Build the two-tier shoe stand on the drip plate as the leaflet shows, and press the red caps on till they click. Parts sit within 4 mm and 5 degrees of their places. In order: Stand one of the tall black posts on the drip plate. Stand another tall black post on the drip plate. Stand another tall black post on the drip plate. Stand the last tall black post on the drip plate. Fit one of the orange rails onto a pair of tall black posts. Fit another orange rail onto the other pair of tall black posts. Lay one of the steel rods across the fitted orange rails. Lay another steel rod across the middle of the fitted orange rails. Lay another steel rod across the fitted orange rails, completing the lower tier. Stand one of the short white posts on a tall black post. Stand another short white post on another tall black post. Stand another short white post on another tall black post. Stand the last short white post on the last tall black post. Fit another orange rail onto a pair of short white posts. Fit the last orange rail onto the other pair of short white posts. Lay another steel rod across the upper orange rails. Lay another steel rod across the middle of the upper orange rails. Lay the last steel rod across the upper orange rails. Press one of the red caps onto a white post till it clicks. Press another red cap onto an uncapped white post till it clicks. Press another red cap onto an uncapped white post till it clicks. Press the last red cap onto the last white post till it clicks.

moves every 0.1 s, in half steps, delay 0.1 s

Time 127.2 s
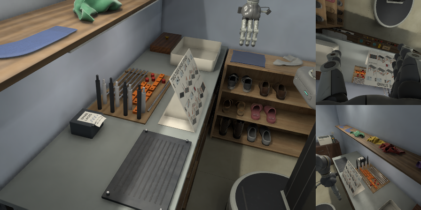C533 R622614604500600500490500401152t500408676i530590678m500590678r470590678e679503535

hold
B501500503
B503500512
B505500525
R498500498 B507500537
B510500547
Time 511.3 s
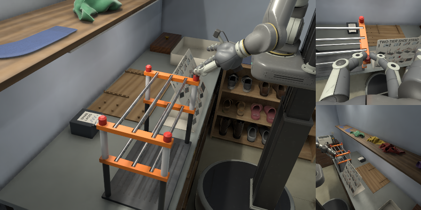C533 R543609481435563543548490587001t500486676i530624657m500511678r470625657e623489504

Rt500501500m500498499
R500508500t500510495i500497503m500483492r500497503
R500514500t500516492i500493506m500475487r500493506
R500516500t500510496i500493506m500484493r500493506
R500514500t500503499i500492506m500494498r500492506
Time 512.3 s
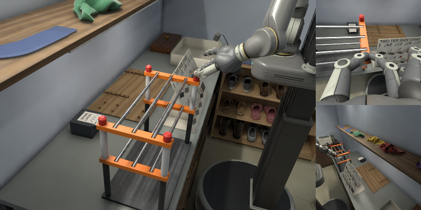C533 R543611481434562543548491587000t500491674i530609669m500507677r470609669e622490501

R499482503t500535477i500492505r500492504
R499480503i500492504r500493504
Rt500532480i500494503m500451462r500493503
Rt500535477i500496502m500447456r500494503
Ri500496502
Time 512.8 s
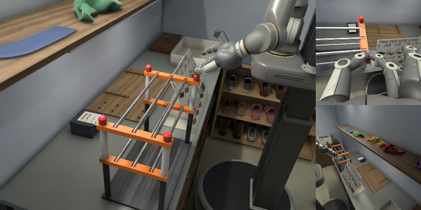C533 R543609481435563543548490587000t500492674i530598675m500507677r470598675e623489504

Ri500497501
Rt500529481i500501499m500453464r500502499
Rt500509493i500515492m500478485r500515492
Rt500486501i500522487m500510499r500520488
Rt500478502i500525483m500521501r500520487
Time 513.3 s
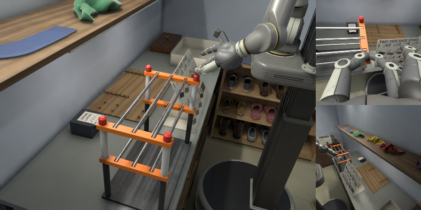C533 R543609481435563543548490587000t500490674i530603672m500507677r470603672e623489504

Ri500516489m500521502r500516489
Ri500510492r500512491
Rm500506501
Rt500498500
R500508500
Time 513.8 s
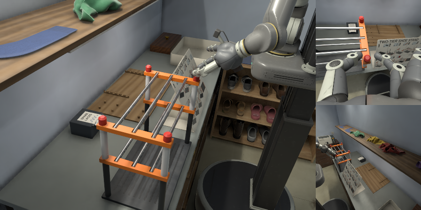C533 R543609481435563543548490587034t500470676i530623658m500528678r470624657e623489504

R500522500
R500530500t500501500m500499500
R500532500
R501524502
hold
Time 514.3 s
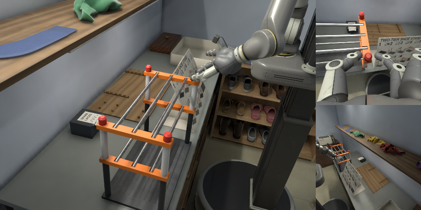C533 R543615481435563543548490587034t500470676i530623658m500528678r470625657e620492499

hold
Rm500499500
R500500500t500509500m500490500
Rt500501500m500497499
Rt500505499i500499500m500492498r500498502
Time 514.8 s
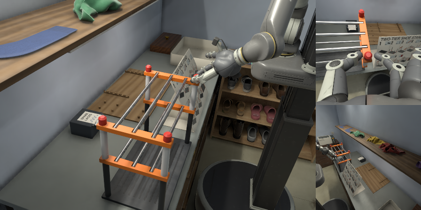C533 R543616481435563543548490587026t500474676i530623658m500523678r470625657e620492499

Rt500505500i500501498m500495500r500500499
Rt500504500m500496500
Rt500499500m500500501r500501499
Rt500503499i500503497m500493497r500501499
Rt500508497i500499500m500486494r500498502
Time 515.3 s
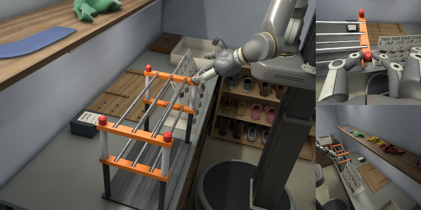C533 R543616481435563543548490587021t500476676i530619662m500520678r470621660e620492499

Rt500511496i500496503m500484493r500494505
Ri500495504r500492506
Rt500511496i500496503m500484494r500492506
Ri500497502r500493505
Rr500494504
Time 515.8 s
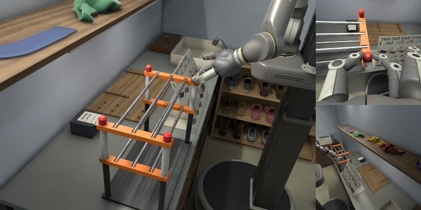C533 R543616481435563543548490587018t500477675i530611668m500518677r470612667e620492499

hold
Ri500497502r500496502
R500494500r500496502
R500488500r500496502
R500488500r500495503
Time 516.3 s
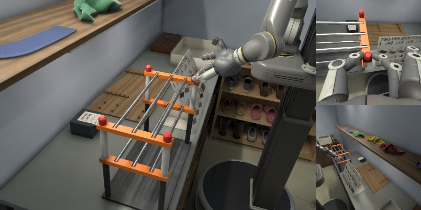C533 R543615481435563543548490587018t500477675i530607671m500518677r470604672e621491500

Rr500495503
R500498500
hold
Rm500485495r500499500
R502502499t500505499m500493498
R502508499t500499500m500500499r500501500
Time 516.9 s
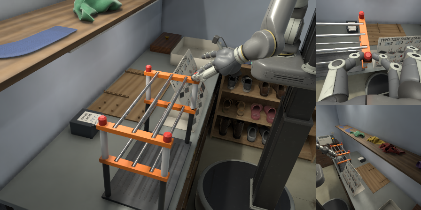C533 R543614481435563543548490587018t500477675i530606671m500518677r470599675e621491500

R502510499t500498500m500501500
R502504499t500497500m500502500
R509492496t500496500m500503500
R518482490t500491500i500506496m500511500r500508495
R526476484t500483500i500510493m500518500r500514490
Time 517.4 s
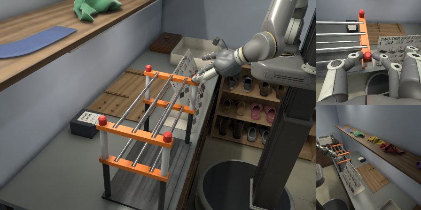C533 R545614480435563543548490587026t500473676i530606671m500522677r470601675e622491500

R531470480t500477500i500513490m500525500r500513491
R527464486t500475500i500511491m500526500r500512491
R516460497i500509492r500512491
R499454513i500509492m500510500r500510492
R484446529i500509492
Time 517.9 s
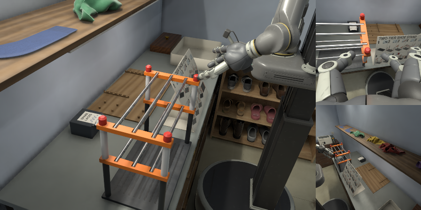C533 R551605477435563542548491587084t500445676i530618663m500553678r470620661e627487508

R471442543i500503497r500502498
R464440553i500505496r500503497
R464444553i500504496r500504496
R469454544i500505496
R475466533i500505496r500504496
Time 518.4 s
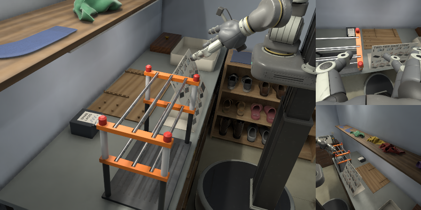C533 R542589489435564542548491587089t500443676i530621660m500555678r470622660e633484524

R481478521i500503497r500505496
R490488511
R496494506i500501499r500503497
Ri500503497
hold
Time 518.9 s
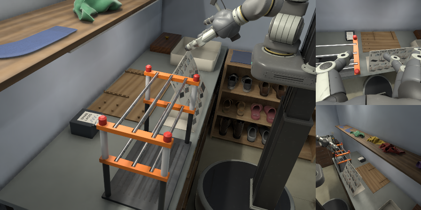C533 R539585494435563543548491587089t500443676i530622659m500555678r470625656e634483527

hold
R497500508500504500500
R491500524500508500500
R485500540500510500500
R483500551500514500500
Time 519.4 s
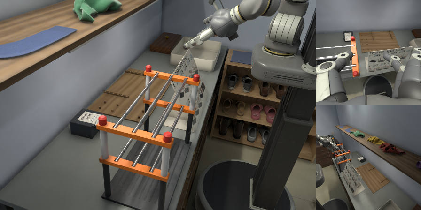C533 R537585499438563546552490585089t500443676i530622659m500555678r470625656e633483527

R483500560500516500500
R481500567500518500500
R481500576500522500500
R483500582500524500500
R486500587501524502500
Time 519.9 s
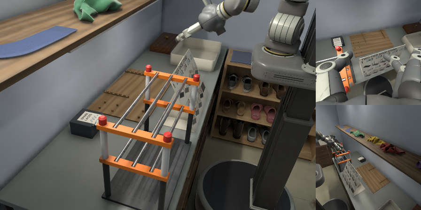C533 R532585518447564556567491573089t500443676i530622659m500555678r470625656e632483528

R490498592501524502500
R495498594500524500500
R500500594500526500500
R503500592500526500500
R508500588502524499500
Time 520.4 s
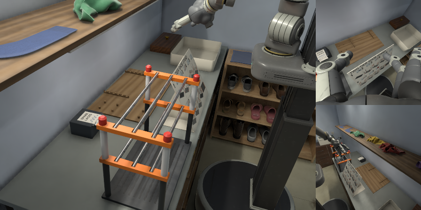C533 R532585544462564567583491556089t500443676i530622659m500555678r470625656e631483531

R511500585502522499500
R515500579501522502500
R515500570501520502500
R516500561500518500500
R514500551500514500500
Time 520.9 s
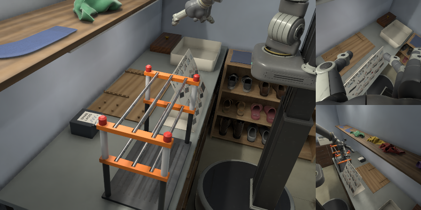C533 R536585565475564573592491538089t500443676i530622659m500555678r470625656e631483532

R512498543502512499500
R510498528502508499500
hold
hold
hold
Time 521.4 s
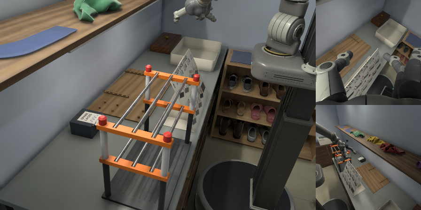C533 R538585571480563575594491533089t500443676i530622659m500555678r470625656e631483533

hold
hold
hold
hold
hold
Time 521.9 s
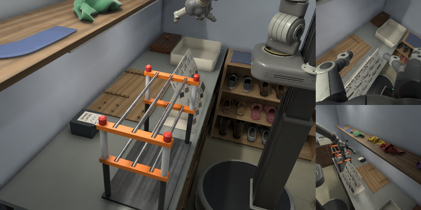C533 R538585571480563575594491533089t500443676i530622659m500555678r470625656e631483533

hold
hold
hold
hold
hold
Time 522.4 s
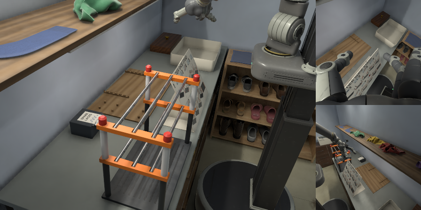C533 R538585571480563575594491533089t500443676i530622659m500555678r470625656e631483533

done
